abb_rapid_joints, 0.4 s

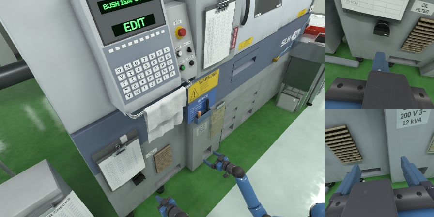R joints 10 21 113 12 -60 -9, 706 -288 503, 96 1 -27, 1 -100 0, 94. L joints -5 30 113 -5 -78 4, 713 177 539, 91 1 -42, 1 -100 0, 0. Torso joints 33. Camera 235 408 1662, 62 -45 -64, -64 -76 -9
T_ROB_R: MoveAbsJ [10.3,20.7,113.1,11.9,-60.3,-9.1], vmax, fine, tool0;
T_ROB_R: g_MoveTo 94.0;
T_ROB_L: MoveAbsJ [-5.4,30.0,113.4,-5.5,-78.4,3.5], vmax, fine, tool0;
T_ROB_L: g_MoveTo 0.0;
Set_torso [33.2];

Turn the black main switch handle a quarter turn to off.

T_ROB_R: MoveAbsJ [10.3,20.7,113.0,11.9,-60.1,-9.1], vmax, fine, tool0;
T_ROB_L: MoveAbsJ [-5.3,29.9,113.5,-5.4,-78.4,3.5], vmax, fine, tool0;
T_ROB_L: g_MoveTo 0.2;
Set_torso [30.1];
